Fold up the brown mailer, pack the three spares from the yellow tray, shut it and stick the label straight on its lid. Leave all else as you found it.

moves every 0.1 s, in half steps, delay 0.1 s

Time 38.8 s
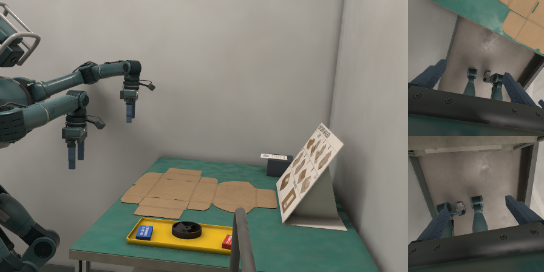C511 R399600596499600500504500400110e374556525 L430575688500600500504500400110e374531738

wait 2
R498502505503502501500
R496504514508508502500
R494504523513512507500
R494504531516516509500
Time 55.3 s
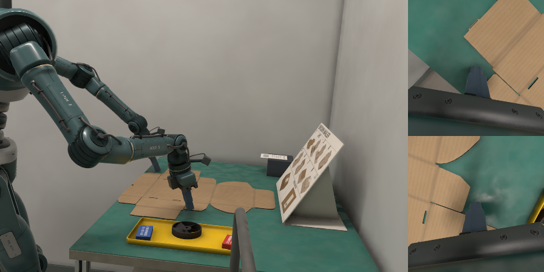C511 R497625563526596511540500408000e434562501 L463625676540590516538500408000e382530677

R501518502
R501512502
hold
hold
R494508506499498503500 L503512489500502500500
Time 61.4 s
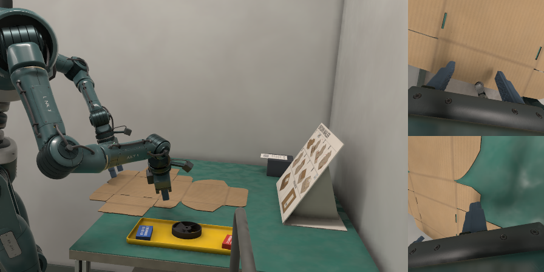C511 R478617568512585552511551415000e419566486 L427618628533594495486500401080e374527683

R513494500525522509500 L498546488
R514492497525522509500 L503538496
R512492498525522509500 L508532498e510516485
R512492501524522507500 L509528500e511512487
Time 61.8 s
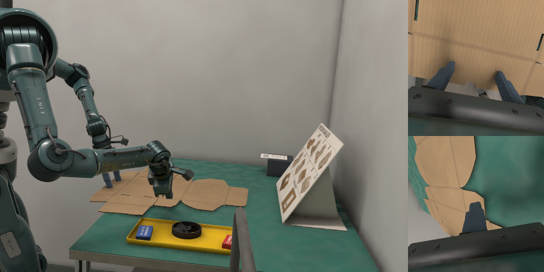C511 R481615568516574565493566426000e414568485 L427627625534594494483500401080e376532680

R513492500524522507500 L507518501
R514492497525522509500
R514492497525524509500
R516492496524524507500
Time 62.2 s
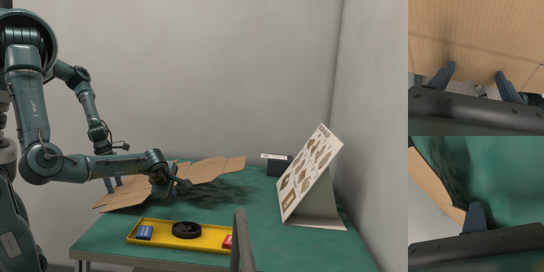C511 R484613568524562574476578442000e408571486 L428630625534594494483500401079e377533679

R516492496524522507500
R516490496525522509500
R514492497525522509500
R516492496523522508500
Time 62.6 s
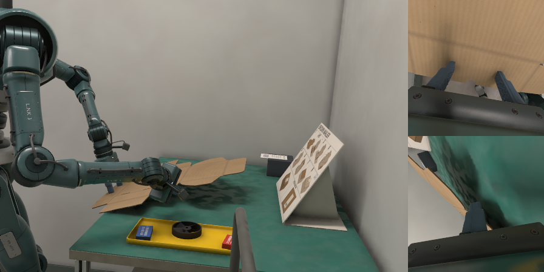C511 R487611567534549580462585464000e403574489 L428630625534594494483500401079e377533679

R513492495523520508500
R512494498519518506500
R515502515511510503500
R518508533
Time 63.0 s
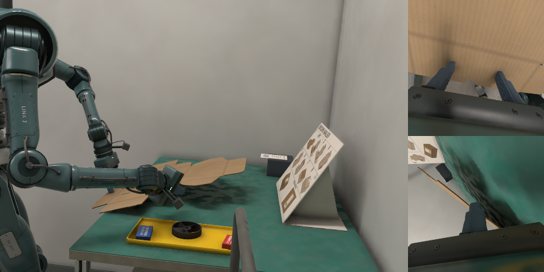C511 R490610567543539581453587483000e400576493 L428630625534594494483500401079e377533679

R521514548
R523518556
R527518558
R525516559500500500500
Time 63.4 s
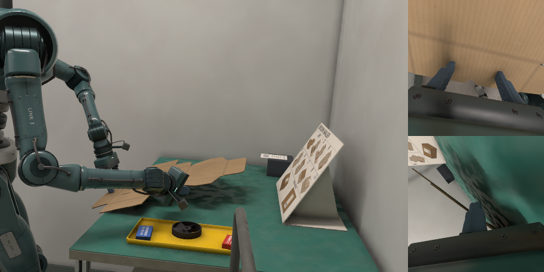C511 R495613578543539582453587484000e406577503 L428630625534594494483500401079e377533679

R518508550507498501500
R506496537515496499500 L500498500
R493486522520496499500 L501482497
R487482509522494499500 L505462497499500498500
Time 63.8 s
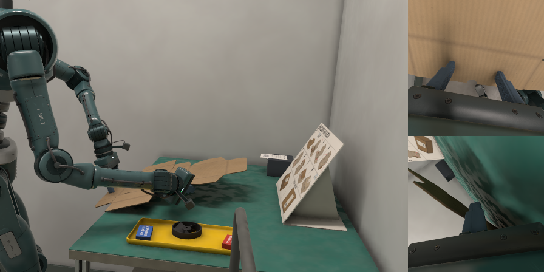C511 R498614588542532585454588490000e409578511 L428629625534594494483500401080e377532679

R491488500513496500500 L520446496497500490500
L537444494497500481500
L550460491497500472500
L557480488494500467500e490518498
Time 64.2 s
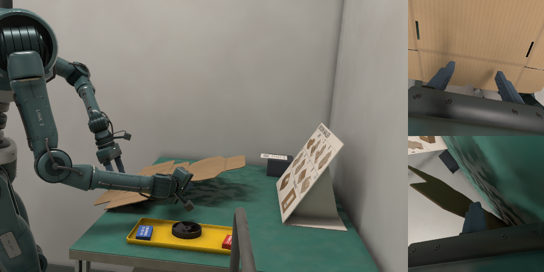C511 R496611588540525588454589496000e408578512 L435618624543590493483500401080e375530682

L560488488493500465500
L558490489494502467500
L554500491494500467500
L550512491495500469500
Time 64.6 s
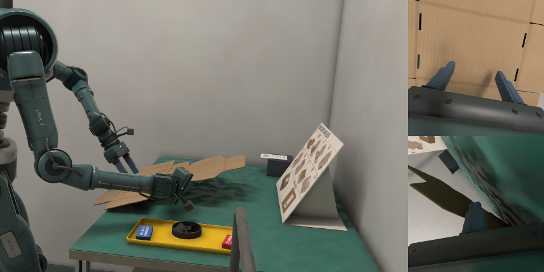C511 R496611588540525588454589496000e408578512 L448615622564576489483500401080e372538680

L530528493497500477500
R498496501502500499500 L512538496498500488500
R486482503509496500500 L504538498499500494500
R472464506517490498500 L500536500
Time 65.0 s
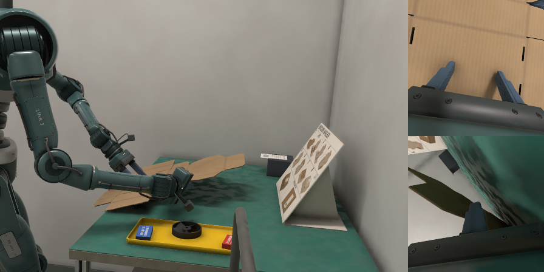C511 R496611589539523589454589497000e407578512 L453621621575565487483500401079e368548675

R453450509517486498500 L498534501498500501500
R434440513513484500500
R419444518509482500500
R408460522505482502500 L498530501
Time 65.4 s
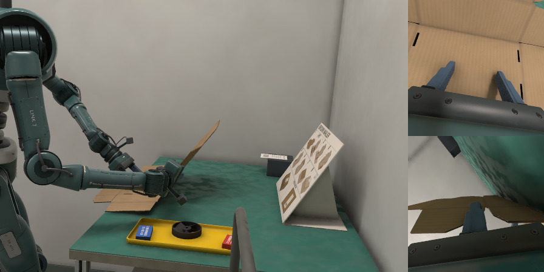C511 R483600590531514594455589502000e399579506 L454621621577562487483500401079e366549675

R401478526499486503500
R401496523492496502500
R405516522488502502500
R415528519488502502500 L492520502
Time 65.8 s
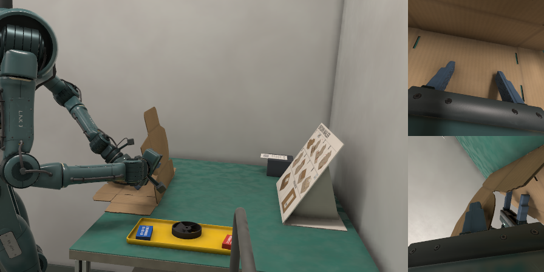C511 R462596594525517595455589496000e385579500 L454623620577562486483500401080e367550674

R439530513492502502500
R459526508494502501500
R480514506
R496504502
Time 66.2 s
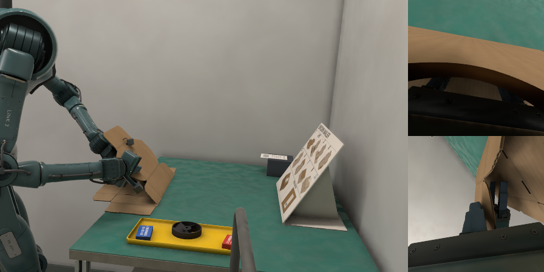C511 R450602596527523594454588491000e377578499 L454623620577562486483500402080e367550674

R517492498503498501500
R540480494505496502500
R569474488509496500500
R589474484512496498500
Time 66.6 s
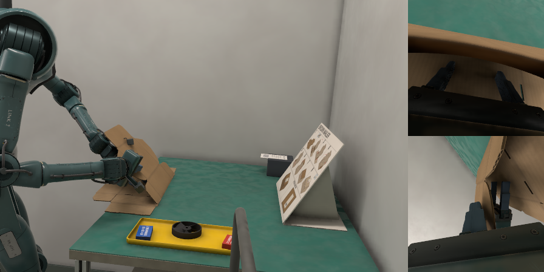C511 R455599595525520595454588493000e384579500 L454623620577562486483500402080e367550674

R600486483512498498500
R604502483509502500500
R600520483504510500500
R593534482499516498500
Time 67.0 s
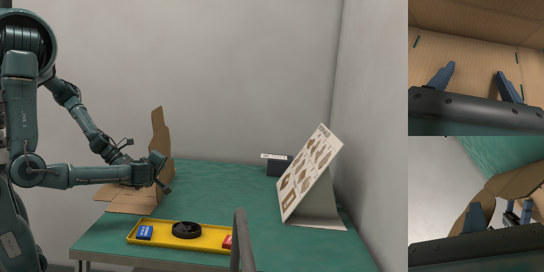C511 R478597592525512596455589501000e399579506 L454623620577562486483500402080e367550674

R570536487497516499500
R546532493498512501500
R523520497
hold
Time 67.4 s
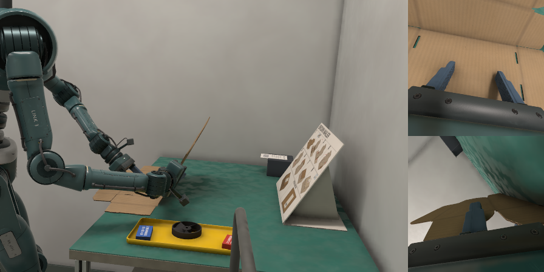C511 R491604589534512593455589505000e405579511 L454623620577562486483500402080e367550674

hold
hold
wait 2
R501504502
hold
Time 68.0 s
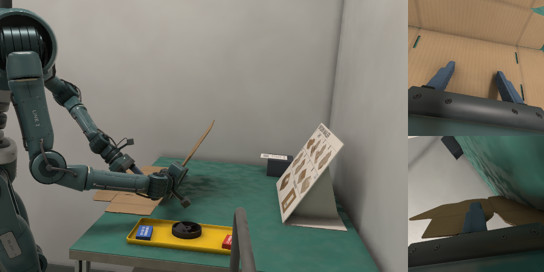C511 R491604589535513593455589504000e405579511 L454623620577562486483500402080e367550674

hold
hold
R499492480 L495500503e513484507
R497484456 L496482505502498508503
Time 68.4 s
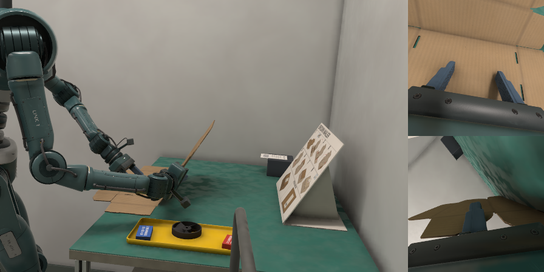C511 R491604588535513593455589504000e404579510 L453623621576563487483500401080e367549675

R493476431497500499500 L511474508503498519503
R485468417496498497500 L515480515504498529500
R469476430487494493500 L518492517505498534500
R458486455478490489500 L518502520506498536500
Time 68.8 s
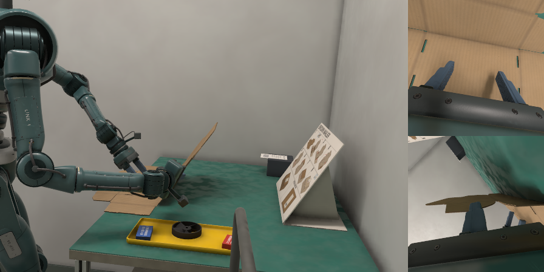C511 R487598572533517593457591499000e399577496 L456619623563577490484499401083e378536676

R451494476473486487500 L518504520506498536500
R450500488471484488500 L519504522506496536504
R451502492470484487500 L519502522506496536500
R452502494472486486500 L518500520506496536500e537478464
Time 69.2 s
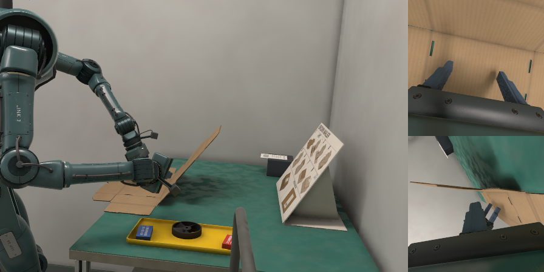C511 R476597568526535590468591474000e396573484 L461619628541591494486500401087e392523669

R452504494472486486500 L517500518506496536500
R452504494470484487500 L514504517504496537503
R452502494468484487500 L516504517503498535500
R454502495471488488500e505472463 L514504513504498532500
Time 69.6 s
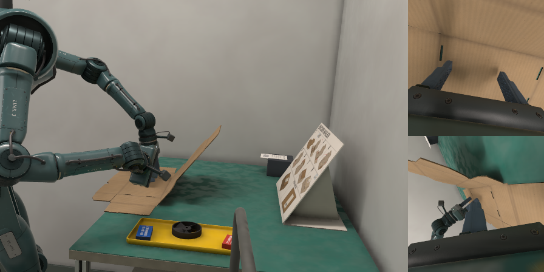C511 R465598566520552583482585450000e395568475 L464620632515599498489500401090e398525660

R471502497485492492500e522462456 L506502508501498520500
R491502500496496497500e545452453 L502500504501500506500
Re555448455
Re556444461
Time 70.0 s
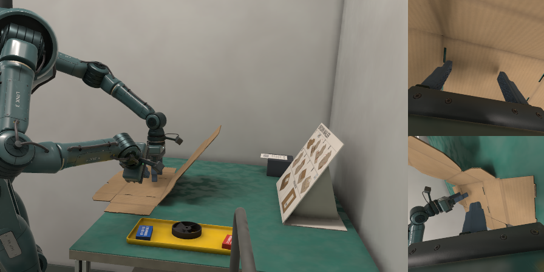C511 R462598566520558579487582444000e403558466 L465620634506600499489499401090e400527655

Re555444468
Re554444473
Re550448482
Re545452487
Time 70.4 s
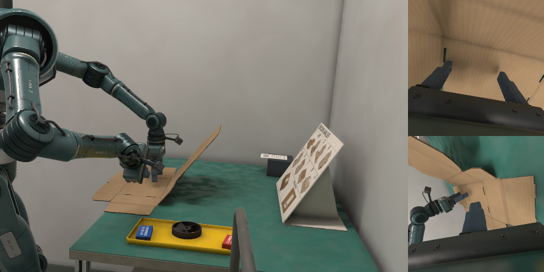C511 R462598566520557579487582444000e415546460 L465620634506600499489500401090e400527655

R499500498e543454491
Re540458494
Re536462499
Re530468502
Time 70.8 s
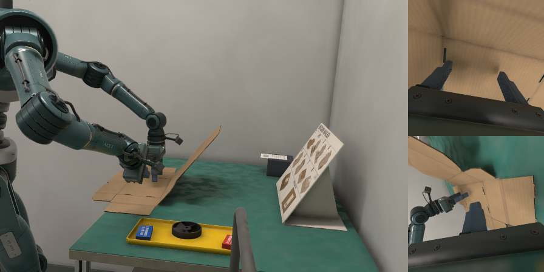C511 R462598566520557579487582444000e423537459 L465620634506600499489500401090e400527655

Re527472504
Re524474503
Re522476504
Re518480504
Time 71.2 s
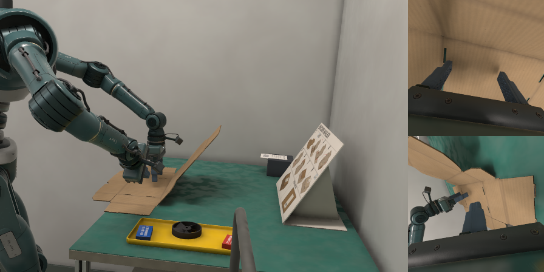C511 R462598566520557579487582444000e429531460 L465620634506600499489500401090e400527655

Re518480504
hold
Re511488503
L500500500
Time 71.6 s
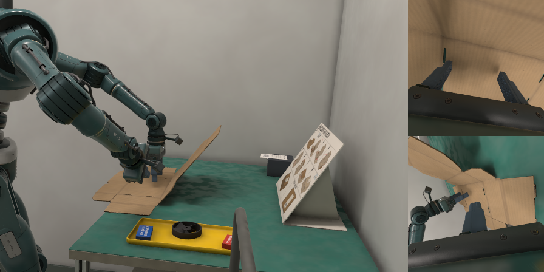C511 R462598566520558579487582444000e432528460 L465620634506600499489500401090e400527655

Re511488503
hold
R500498500e512488505
hold
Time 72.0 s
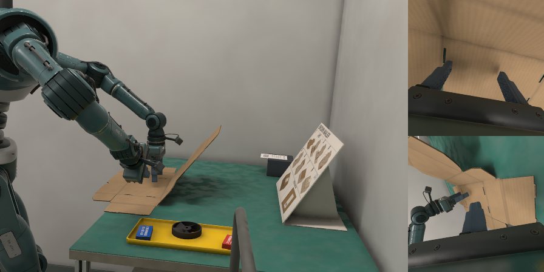C511 R462598566520558579488582444000e434525461 L465620633506600499489500401090e400527655

R494502501496500500500 L501504502501500502500
R472508506483496498500 L505518504502500508500
R453512518472492495500e518504517 L506530506501498511500
R446520536467494497500 L505532504501498506500
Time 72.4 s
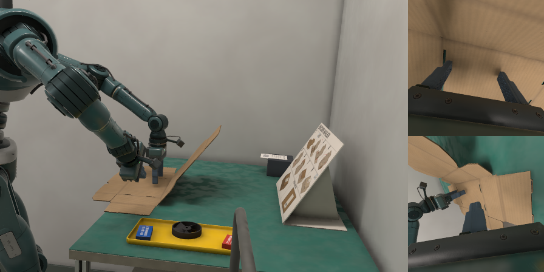C511 R456600568519566573491575434000e436526463 L466624634501600500490500400090e402531649

R444526553466498500500 L501526502
R442530561464500501500
R444532564463500504500 L498518501
R443532567462500505500e540562617
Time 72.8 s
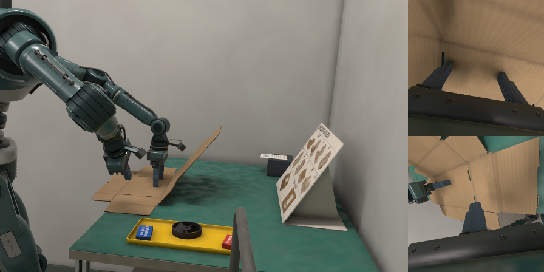C511 R443606581518583553492555417000e444539480 L466625634500600500490500400089e402533646

R444532564461500503500e532556631
R444532564462502502500e519552637
R443532562463502504500e505544640
R444530564463502504500e490538642
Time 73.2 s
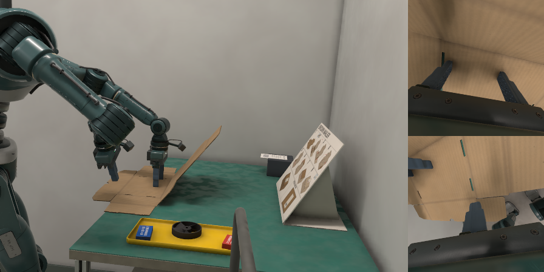C511 R429613595516595527490529405000e448550510 L466625634500600500490500400089e402533646

R445528566466500500500e476530642
R445528570470500491500e460524642
R448528576475502484500e445520638
R449528579480502479500e431512630
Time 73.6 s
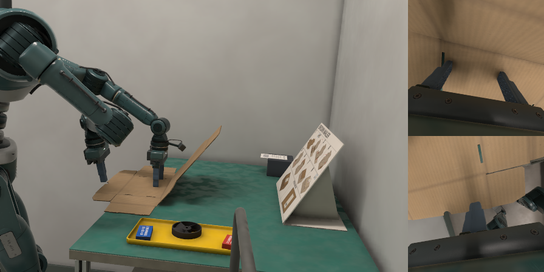C511 R417619610522597504490506401000e439556541 L466625634500600500490500400089e402533646

R461530571486502474500
R482544543492502468500
R505554518494500467500
R528546505497498472500
